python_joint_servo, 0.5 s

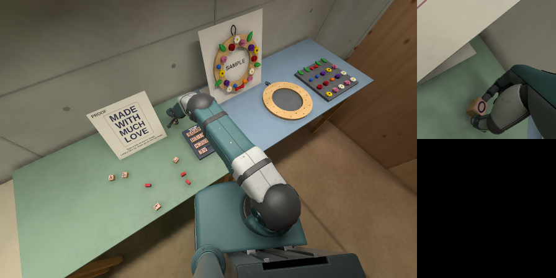R joints -28 82 63 -2 -10, 665 329 28, 6 -9 -99, 81 58 0, 17, tips 15 24 124, 15 69 125, 6 43 74. Torso joints 831. Base. Camera 5 168 945, 48 -4 -87, -8 -100 0
arm.servo_j([-0.484, 1.429, 1.098, -0.034, -0.169])
arm.gripper.move(0.017)
arm.move_thumb(0.015, 0.024, 0.124)
arm.move_index(0.015, 0.069, 0.125)
arm.move_middle(0.006, 0.043, 0.074)
torso.move(0.831)
base.move(0.000, 0.000, 0.000)

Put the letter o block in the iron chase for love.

arm.servo_j([-0.483, 1.433, 1.095, -0.036, -0.169])
arm.gripper.move(0.000)
arm.move_thumb(0.016, 0.037, 0.122)
arm.move_index(0.017, 0.056, 0.122)
arm.move_middle(0.006, 0.043, 0.071)
